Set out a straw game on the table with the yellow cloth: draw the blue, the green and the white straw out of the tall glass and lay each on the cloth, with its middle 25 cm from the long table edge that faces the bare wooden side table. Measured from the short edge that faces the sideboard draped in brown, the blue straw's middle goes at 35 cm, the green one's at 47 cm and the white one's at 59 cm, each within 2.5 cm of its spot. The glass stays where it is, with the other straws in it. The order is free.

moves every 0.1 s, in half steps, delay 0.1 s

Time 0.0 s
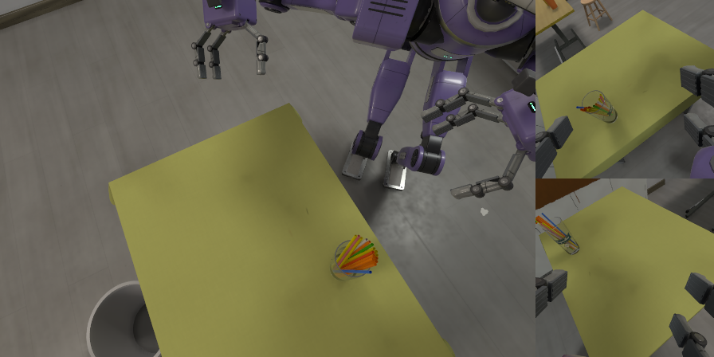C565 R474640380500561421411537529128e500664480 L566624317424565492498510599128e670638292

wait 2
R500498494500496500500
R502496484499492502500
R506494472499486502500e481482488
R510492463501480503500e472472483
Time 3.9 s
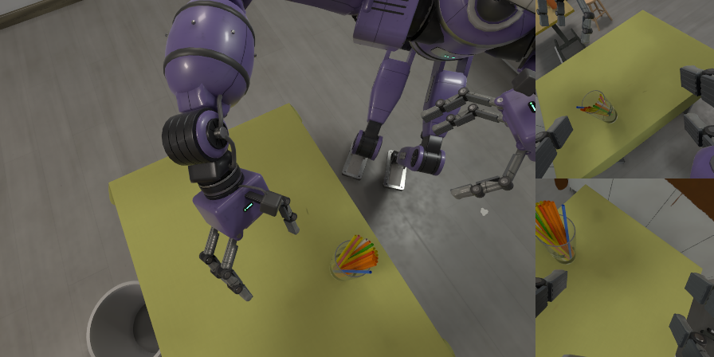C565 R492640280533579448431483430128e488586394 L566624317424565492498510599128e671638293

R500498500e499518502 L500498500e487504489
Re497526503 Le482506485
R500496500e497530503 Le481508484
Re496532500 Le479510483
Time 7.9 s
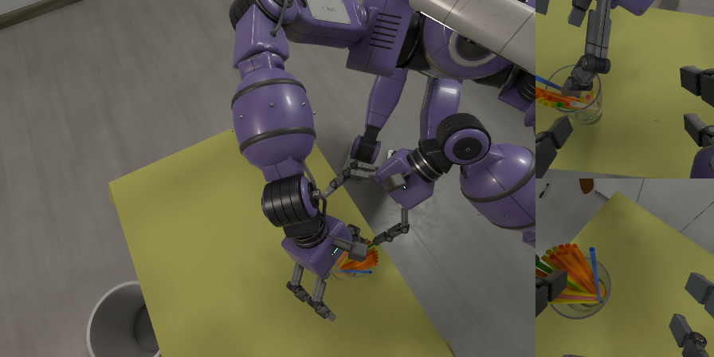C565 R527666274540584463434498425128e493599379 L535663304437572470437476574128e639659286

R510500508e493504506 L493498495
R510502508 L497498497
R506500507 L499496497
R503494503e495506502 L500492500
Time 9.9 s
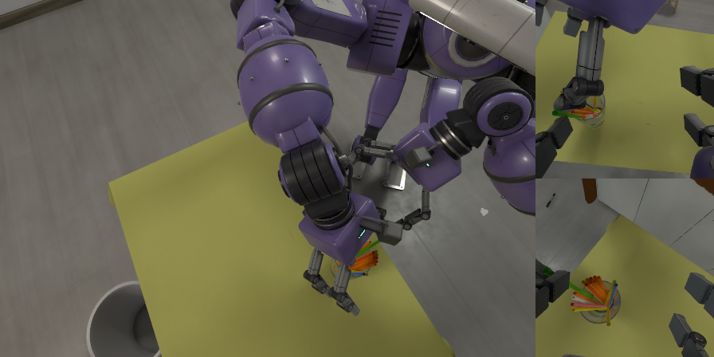C565 R534644276540584463434498425127e494595382 L537641305437571470437476574128e635645286

R519424507e510492495 L516424508e509432504
R509440504e509494495 L507440503e515430506
R504454501 L504452500
R497464501499502497500 L499466502499504497500
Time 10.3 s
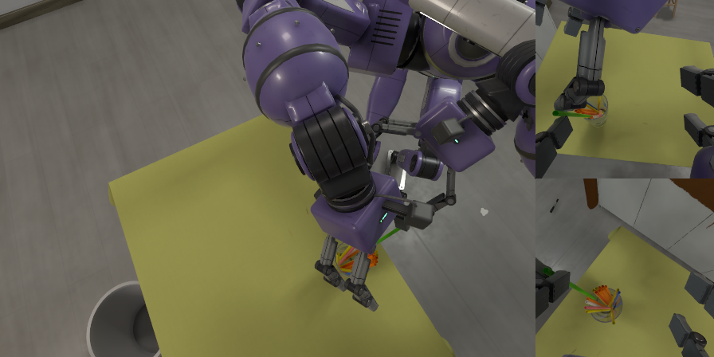C565 R537629277540584463434498425127e497593382 L540626306437572470437476574128e637631287

R488476504497508497500 L492478503498508493500
R471486508493516491500 L484488507496514488500
R456488513490522487500 L477494508494522483500
R447492516488526487500 L472498511493526480500e475476509
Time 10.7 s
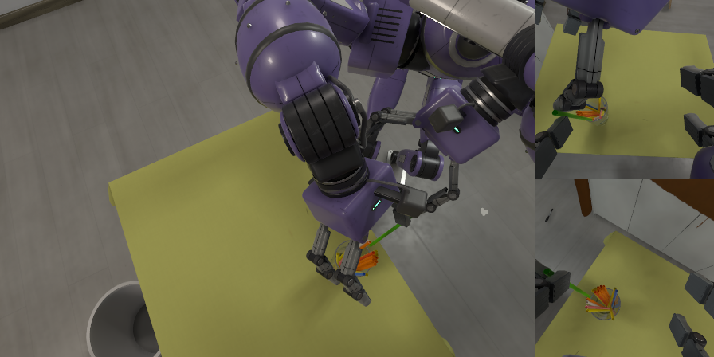C565 R533624278540580456428499431127e496592385 L539621307440575473442482579128e634626288

R447496516488528487500 L470502510492526482500e480462514
R445502515488526487500 L467506507492524482500e478468513
R443506514487524489500 L464512505491522484500e470482512
R436514516488524491500 L457520505491522486500
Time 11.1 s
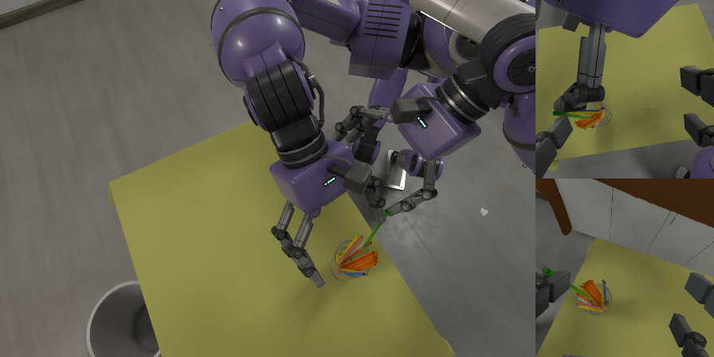C565 R521623282537572441415501447127e486598397 L532622309447582480457494590128e628619291

R431518516488524491500 L453524505489522485500
R426526518487524490500 L448532507489524485500
R417534519487526490500 L440540505488524487500
R414540518487528490500 L435546502486524486500
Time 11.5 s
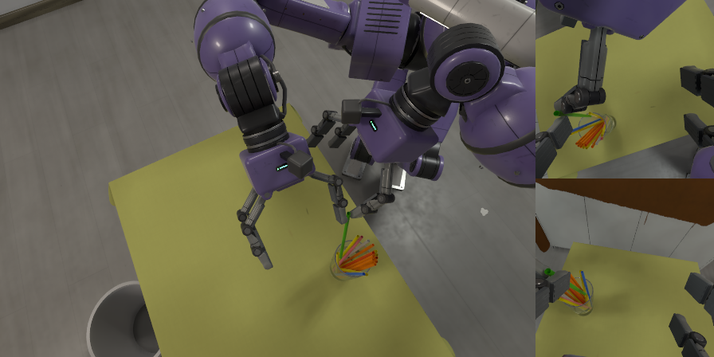C565 R505628285530563428407503463127e478610409 L521628311453587482473506596128e618618294

R414544518486528492500 L432548503486524486500
R410548521485528494500 L430552503485524488500
R408552520485528494500 L428556502485524490500
R410554521485528494500 L427558499485522490500
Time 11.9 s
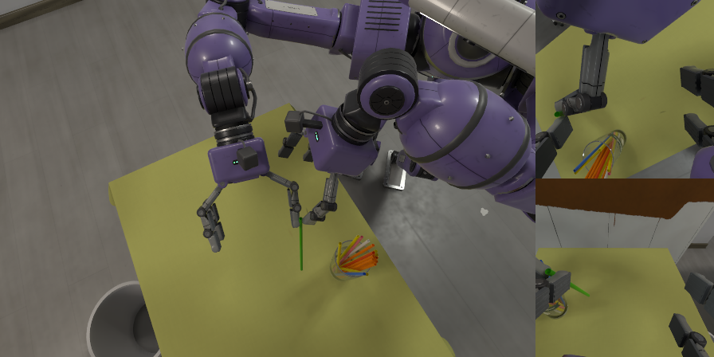C565 R486638290517552416402505483127e470630420 L506639311459589480492518598128e605620299

R410556521485526494500 L429560500485522490500
R413558520484526496500e502572544 L429560500486522492500
R415558518486526497500 L430562498485522494500
R422558517488524497500 L434560498485520494500
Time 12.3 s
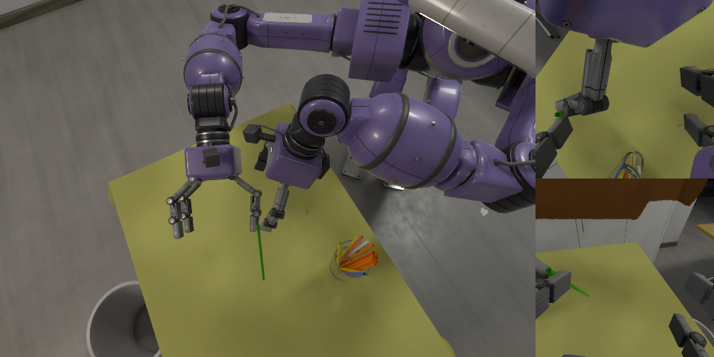C565 R467650294501542409400508502127e469650429 L490653311463590477511529595128e593623307

R425556516488522497500 L439560497487518495500
R432556514490520498500 L441558496488516497500
R439554513492520499500 L448556497488514497500
R451548511492516499500 L456550498490512498500
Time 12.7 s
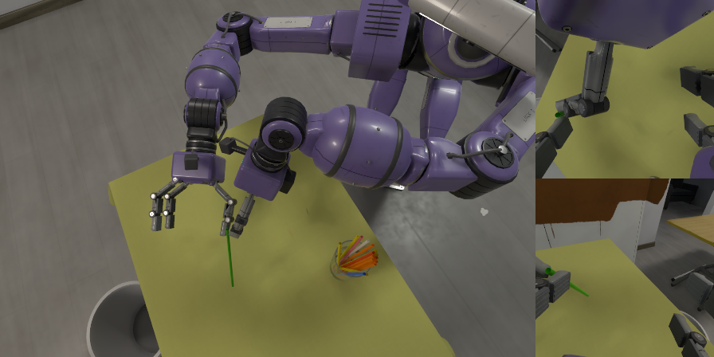C565 R451663298488534407402511517127e471661436 L477666310464589473524537590128e582628315

R460546510494512500500 L462546498492512499500
R467542507496510500500 L471542497494508500500
R477536504496508500500 L481536499496504500500
R490530505 L490530503
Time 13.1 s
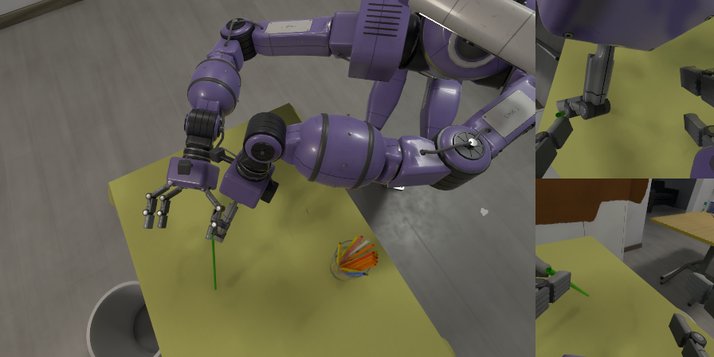C565 R443672300480530407404513525127e473668438 L469676310463588471531541586128e576633321

R501526509 L500524506500502500500
R508520514501500503500 L506522513501502503500
R510518519503500503500 L509520521
R512518524 L512520524503500503500
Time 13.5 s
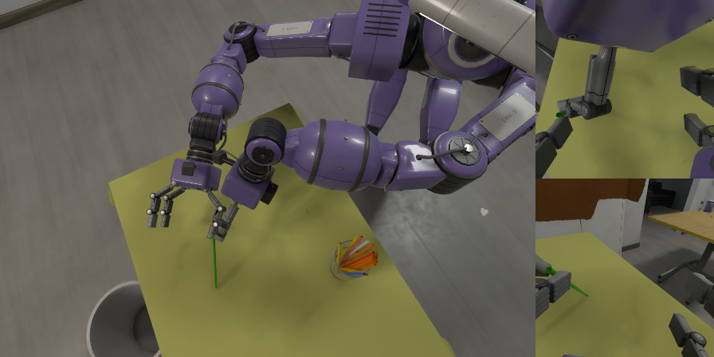C565 R443678302478529407404512526127e475672440 L470681312462588471532542585128e576636321

R513516527503500503500 L512518529
R513520527505500504500e511506526 L514520529506500502500
R515520527507500505500e511502526 L514522531509500504500
R514522529509500504500e511498528 L514522531512500503500
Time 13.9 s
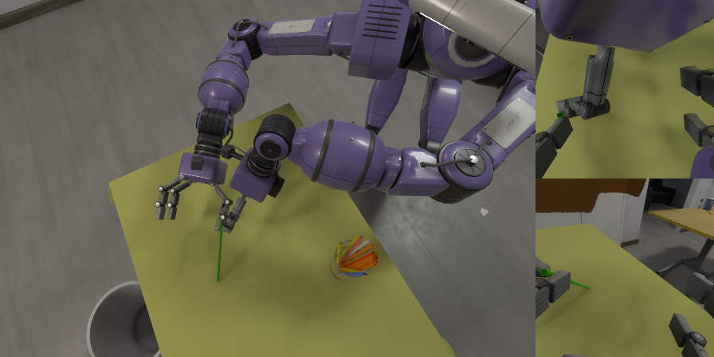C565 R446682308477531408404508527127e477675445 L472685318460588474530540587128e579639317

R514522529512500503500 L515522534514500501500
R514524529514498503500 L514520531516500502500
R513524527515498506500 L512522529517500505500
R512524524515500506500 L511522528519502505500
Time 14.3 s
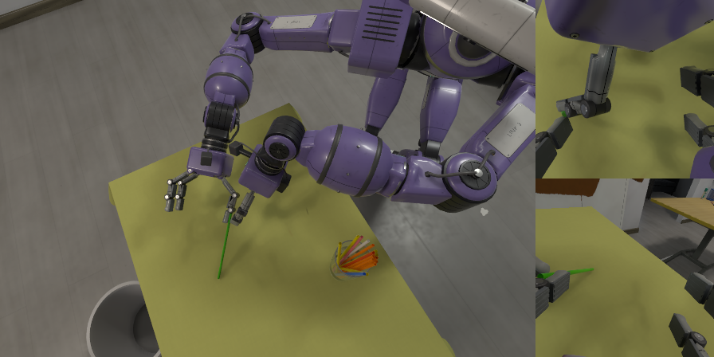C565 R449687314477539411404503527127e479674451 L476690325458589483529531591128e582643313

R511524521517500505500 L509524525520502504500
R511524521517500505500 L508524523522502504500
R509526521519500507500 L508524523524502505500
R510528519519502505500 L509524521525502503500
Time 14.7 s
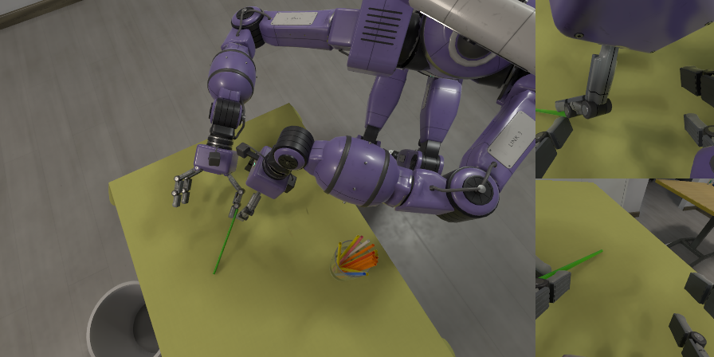C565 R451692319475549416404496527127e480672453 L478695331454589497529517594128e586650310

R509526514519502505500 L508522518523502502500
R508526512518502503500 L508522514521502502500
R505526510514502501500 L506520511517502500500
R503524508513502501500 L503518508514502501500
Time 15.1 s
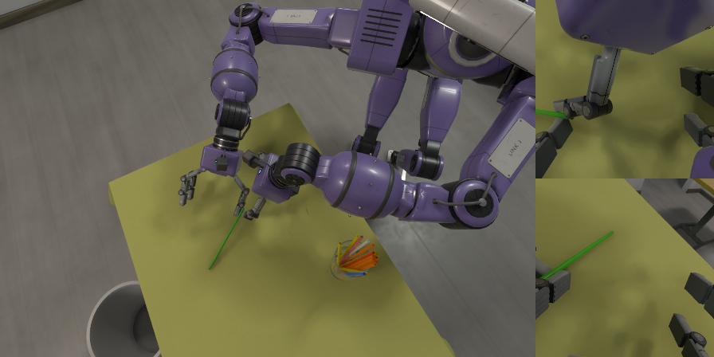C565 R453698322472559424404489527127e479668453 L480700334453587513529502596128e590658307

R503522508513500501500 L502518505514502501500
R505520504511500500500e492480493 L503516503513502499500
R501516503507502498500 L503510503509502499500
R497508503504502500500 L506506502
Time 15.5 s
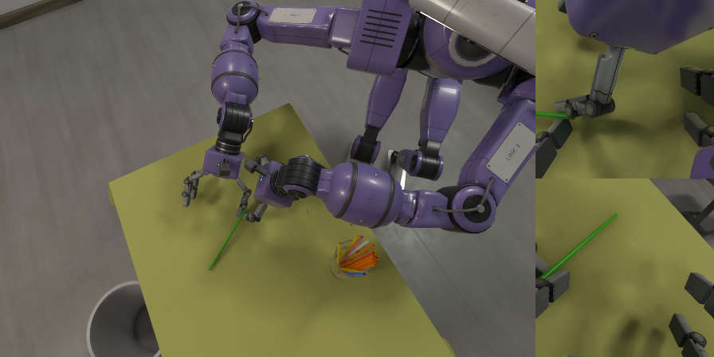C565 R454702324471565429405486527128e477665452 L480703335453586522530492595128e591663307

R487500506 L511504498
R477486508 L509492495
R473466509 L501472492
R473458509 L491460494
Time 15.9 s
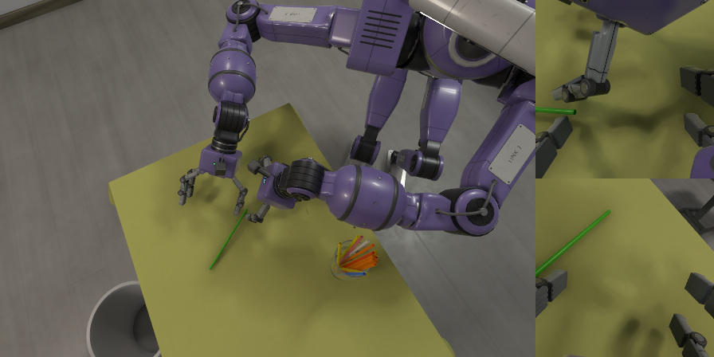C565 R450701325471566430405486527128e477664452 L482702335453585523531492595128e593664306

R478462506 L485464500
R481476503 L481484505
R486488503500500500500 L483508504
R492494503 L490524503
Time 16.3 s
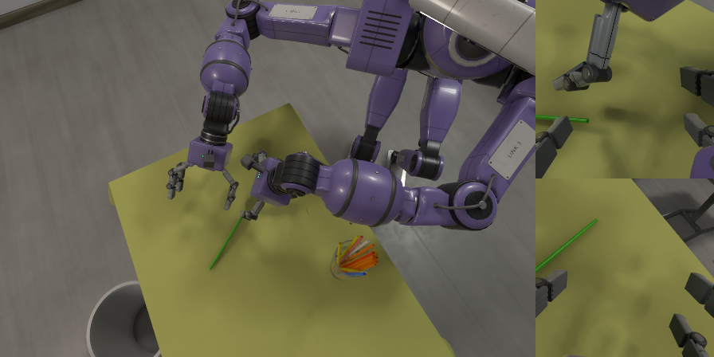C565 R446694326471566430405486527128e477662452 L479697335453585523531492595128e590660307

R496496500 L495526502
R498496499 L500524500
L501522498500500500500
R500498500 L501516498
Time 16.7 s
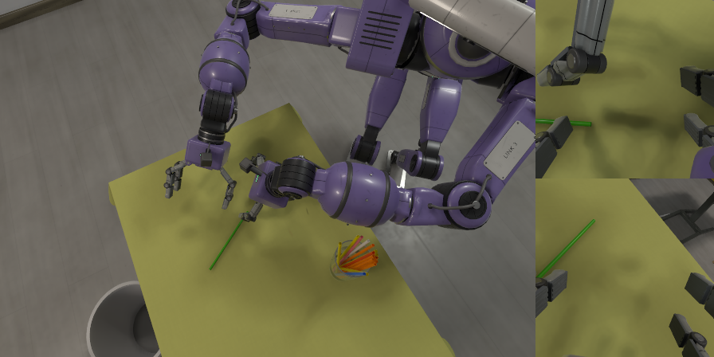C565 R445693327471566430405486527128e477662452 L478702335453585523531492595128e589662309

L500508500
hold
hold
L510466497
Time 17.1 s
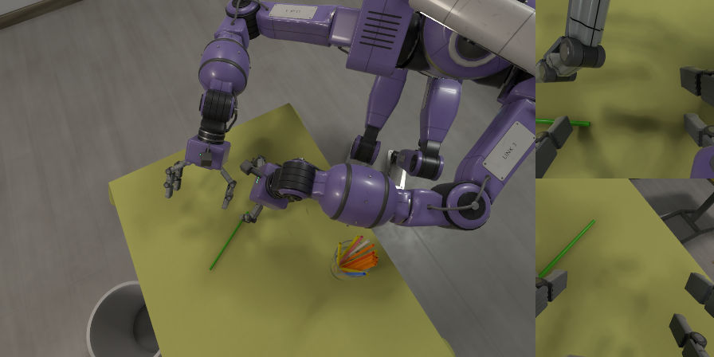C565 R445693327471566430405486527128e477662452 L478704335453585523531492595128e589663309

L517434494
R506494496500496500500 L520430493500498500500
R510492491502492501500 L519448497502494501500
R516486481504488500500 L524454492504488501500
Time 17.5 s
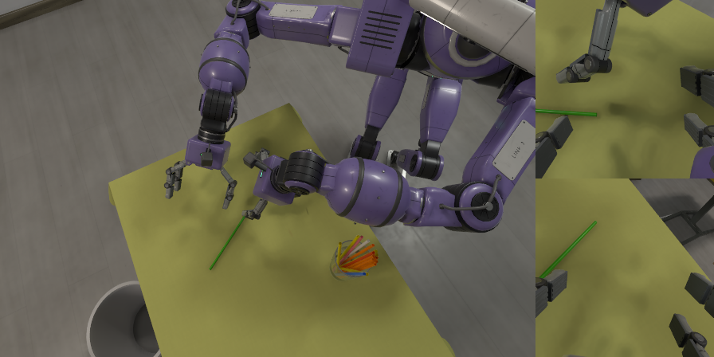C565 R446692326472566430404486525128e477662452 L481692334453585522530492595128e591658306

R524478471504482500500 L532448489505482504500
R534470464504476500500 L537444487504478506500
R539466460506474500500 L540446486504476506500
R544462453507472503500 L543446483506472507500
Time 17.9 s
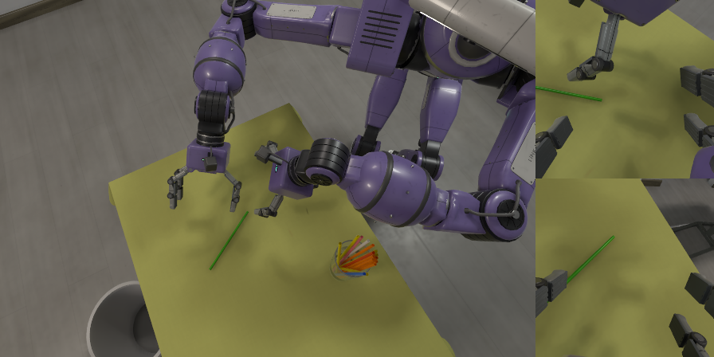C565 R452687319483568429402486510128e474657447 L488681331447583517516490598128e598654300

R548460448507468503500 L549444480505470509500
R552460445506468502500 L549448478503470508500e544490476
R553458446506468502500 L545450479503470508500
R555460448507470503500 L542456480503472508500
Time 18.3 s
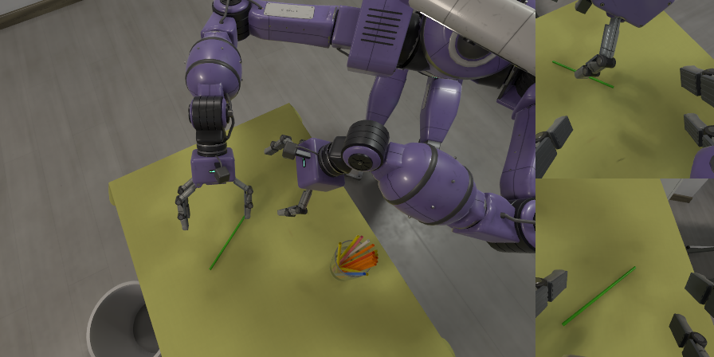C565 R462678308498572430402484486128e471647436 L499669327439579507494487599128e608651294

R554460450506472502500 L541458482503474508500
R554458455506476502500 L539466483502476507500
R555456459504478501500 L535468482502478507500
R557452464503478503500 L534472483502478505500
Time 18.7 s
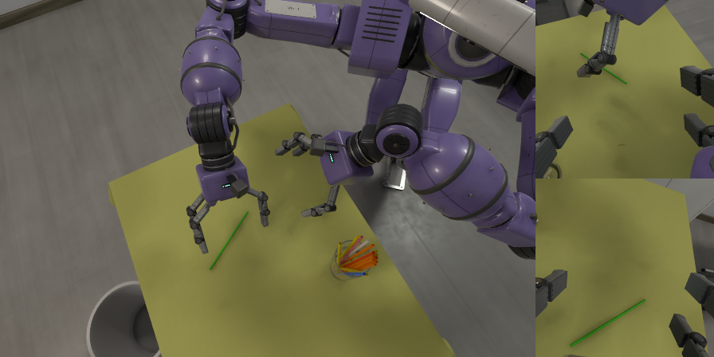C565 R474669297510575435408483466128e470633423 L507660323433575495475484596128e616649291

R559450465503478503500 L534474483500478504500
R563448466503476503500 L534478483500478506500
R564450467503476503500 L535480482500478506500
R564454469503478503500 L535486482500478506500
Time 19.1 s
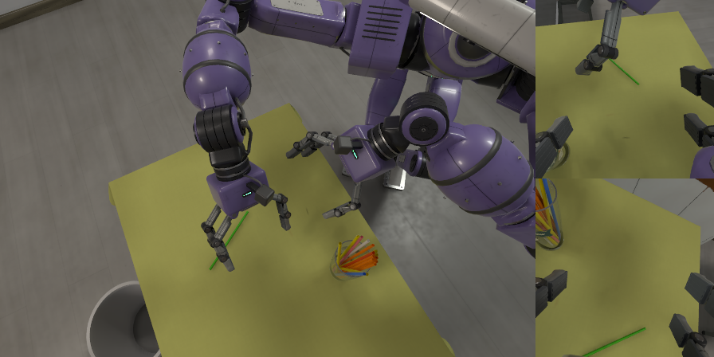C565 R488658290520577440416482450128e473620412 L515655319432571484460482590128e622646289

R565462472505478504500 L533490483500478506500
R566472470505478504500e526462450 L536498480500476506500
R566482468503476503500 L536502480498476506500
R564494467503476503500 L536506480497476507500
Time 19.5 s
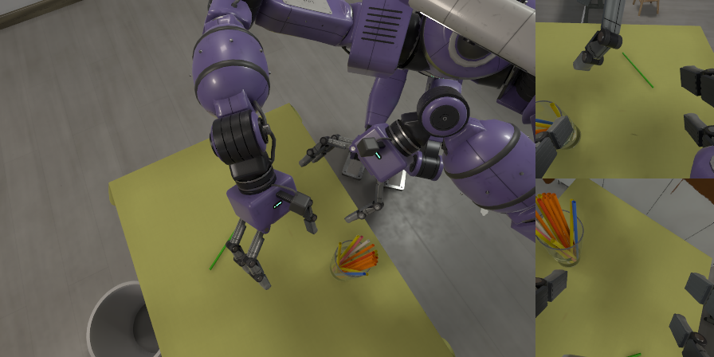C565 R502651283527580446426482435128e479609401 L523653315432568472446479582128e627646287

R566500468502476505500 L538510479497476507500
R569506467502474505500 L542514476497474507500
R564510467500476504500 L537514476498474506500e521504495
R540508481501484503500 L522510487499484504500e511498498
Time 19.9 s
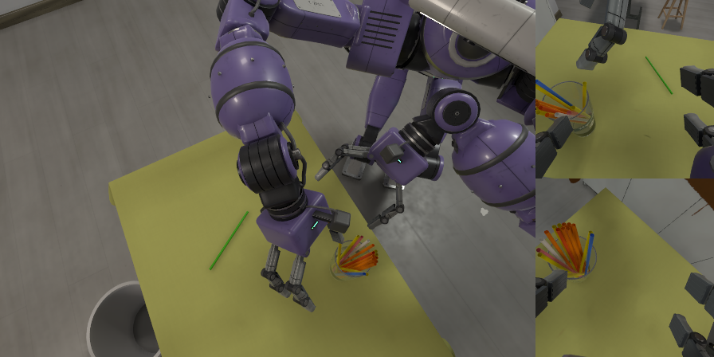C565 R517651275534582454441481422128e486603389 L532655310434563458433477570128e632648286

R513502494
hold
hold
hold
Re505490504
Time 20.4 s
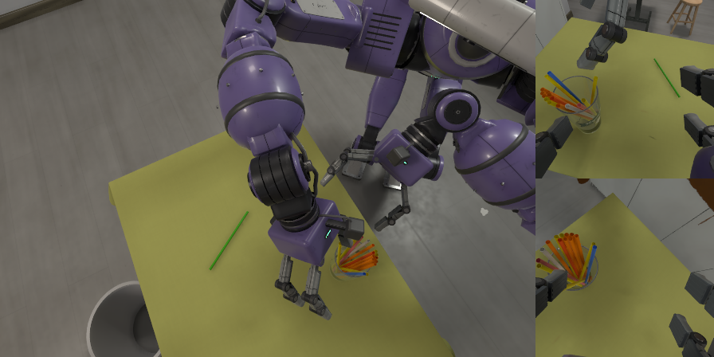C565 R520652274535583456445481419128e488602384 L533656309436562454430477567128e634647286

Re511480504
Re512480503
R512518496503498497500 L497512497506498496500
R529546486508494490500e519498467 L488528491513492490500
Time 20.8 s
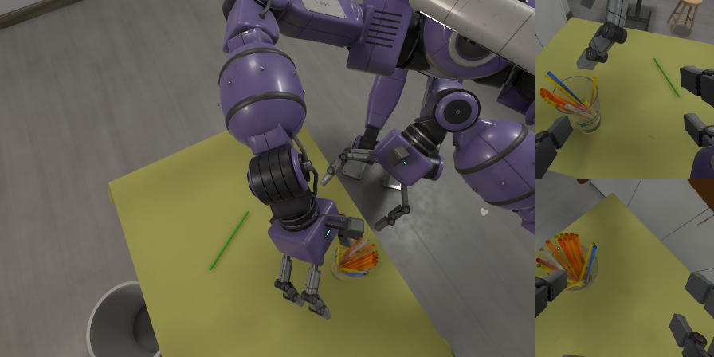C565 R520652274535583456444481419128e490599385 L533656309436562454430477567128e634647286

R536558484511494489500e528494457 L484534485513490488500
R531548493509494493500e523494468 L488530487510492491500
R522532504e512496485 L491520490506496496500
R512524509501500498500e503498499 L492516493
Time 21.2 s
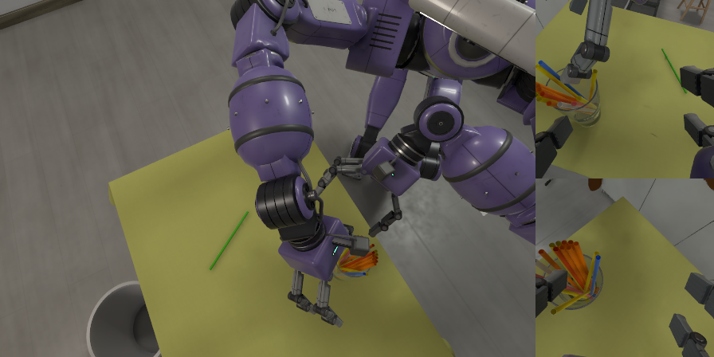C565 R527662271542583463447490416128e495598378 L531662306443570456424477561128e630649287

R507514509e496500505 L491510490
R507506509e491506507 L490502487
R507502509e489508506 L494496489
R506504511e488508508 L496498494
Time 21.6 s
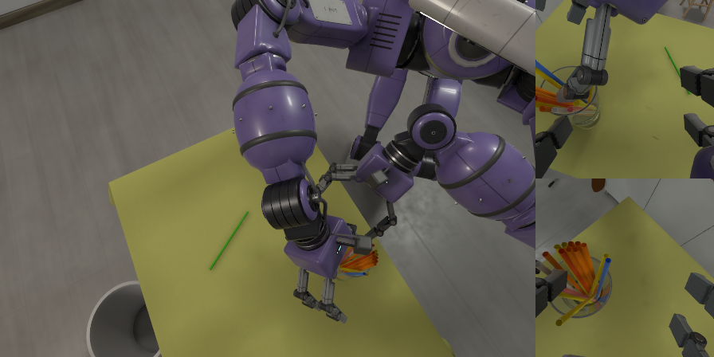C565 R529665273543583464447490416128e494598378 L529665304444571457424477560128e629650287

R505500509e493504508 L499496497
R504498506 L500496500
R506486502 L504484501
R507472503e496502505 L507472503
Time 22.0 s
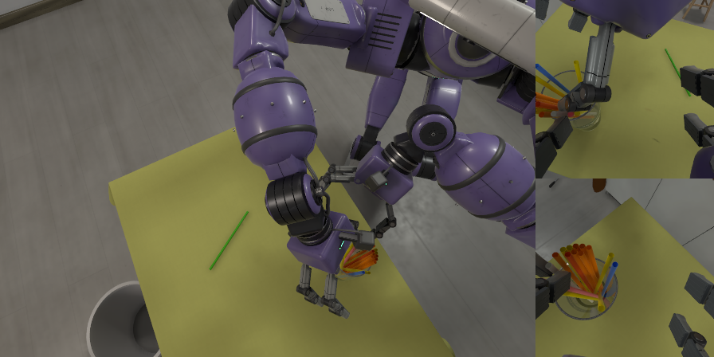C565 R530665275543583464447490416127e493599380 L528664303444571457424477560128e629650287

R509458504e496502505 L509458504
R512450503 L511450504
R518438503 L513440505
R523430502 L515430506
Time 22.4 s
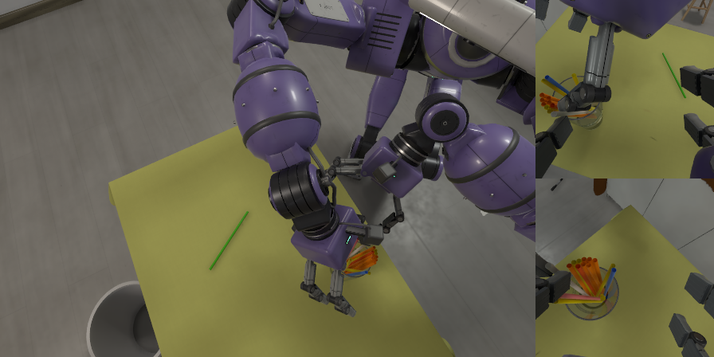C565 R532657275543583464447490416127e493598381 L530656304444571457424476560128e629645287

R516446502e506490500 L511444504
R508476501 L506474502
hold
hold
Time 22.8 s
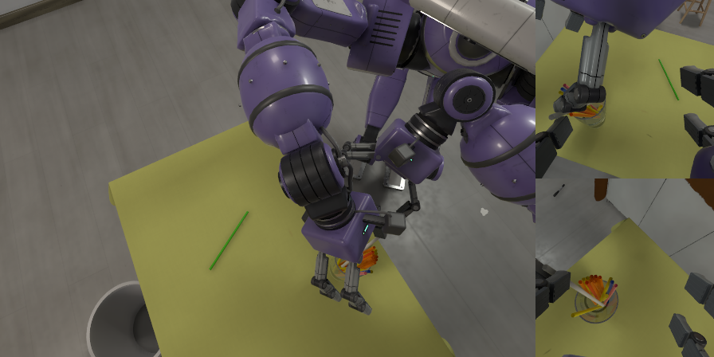C565 R535646276543583464447490416127e494596382 L533645305444571457424476560128e629638287

hold
hold
hold
R502494501 L500494500
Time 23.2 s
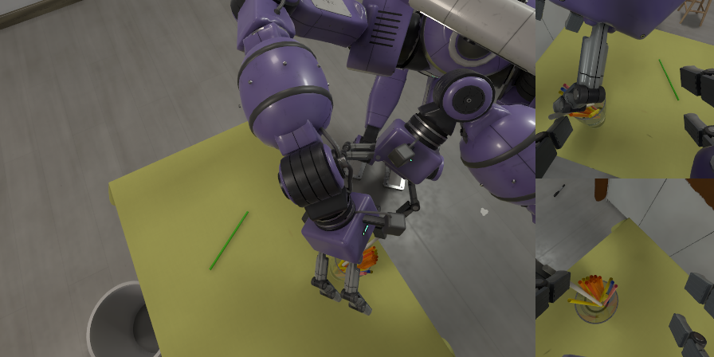C565 R535646276543583464447490416127e494596381 L533645305444571457424476560128e629638287

R512464503 L510464502e513462501
R522434504e514486497 L522434504e526428506
R524424505e512488496 L526422506e519432507
R515430506e510488497 L517430507e513438511
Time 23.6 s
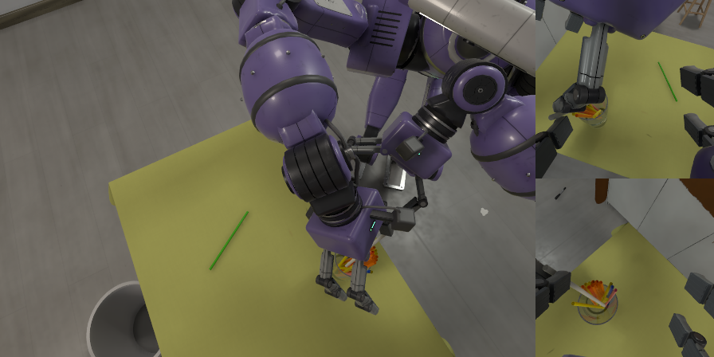C565 R538639276543583464447491416127e496594382 L535637305444571457424476560128e631630288

R497440507500506496500 L502442507500506496500e509434514
R482448512497512490500 L493452512497512490500e497446514
R465466518494520487500 L485470518492520486500
R451484520491526484500 L475490520491526484500
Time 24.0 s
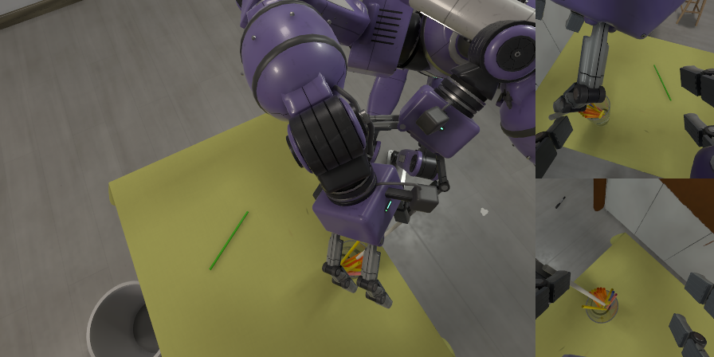C565 R538625278544581461443492418127e496592384 L537624307445572459426479564128e633618290

R444498523490530481500 L473504520489528483500
R441500524490528481500 L470506521489528483500
R443502525491526484500 L469508520491524486500
R441508524492524488500 L464512520492522488500
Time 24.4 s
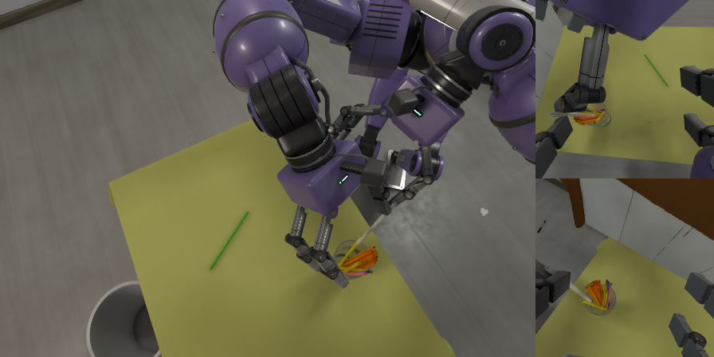C565 R526623283544572446426495433127e486598397 L531623312446577464438493578128e627615293

R437514525492522488500 L459518518491522490500
R431520529490522487500 L451524520489522489500
R424524530489524489500 L446528522489524489500
R421526531489524489500 L442532522488524491500
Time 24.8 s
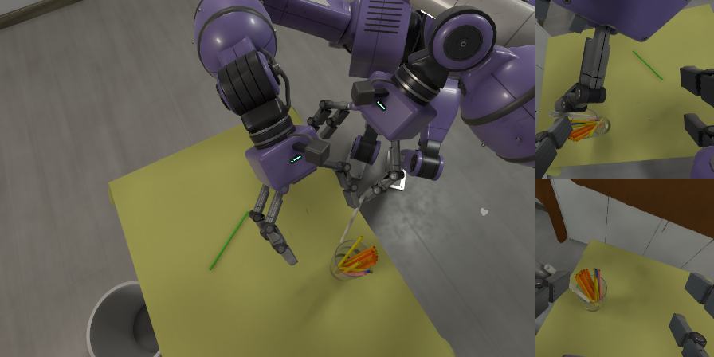C565 R512626289540564434415499447127e477611410 L522627316448579468452504588128e618615295

R419530533489524489500 L438536521488524493500
R413536535489524489500 L436540522487524490500e448518518
R411538536488526491500 L433542523487524490500e442524522
R411540536488526491500 L431544522486524492500e446522524
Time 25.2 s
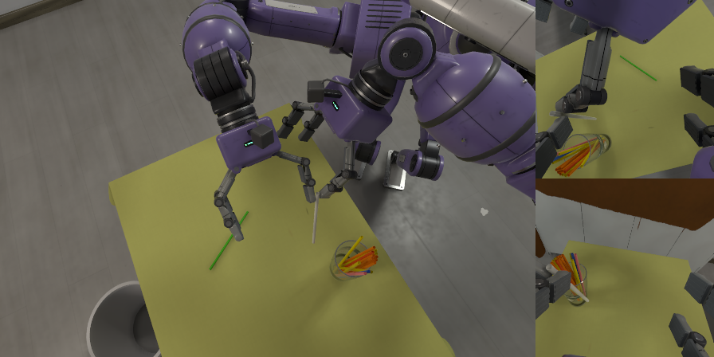C565 R494632296531554422407502464127e470633422 L509635321448580470470516594128e607617299

R410542538486524492500 L429544522487524495500
R410544538488524493500 L430548520487524495500
R409548535488524493500 L428552519487524495500
R411546534488524493500 L431552518488524497500
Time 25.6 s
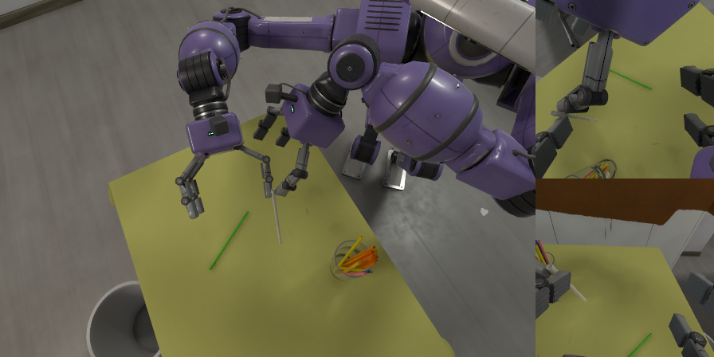C565 R474642305519544412402505482127e470656432 L493645326448580471488527596128e596622305

R415548536489522496500 L431550518488522497500
R418548534489522496500 L433550517488520497500
R423548532489522496500 L434550515487520499500
R426548529488520497500 L437550514489520500500
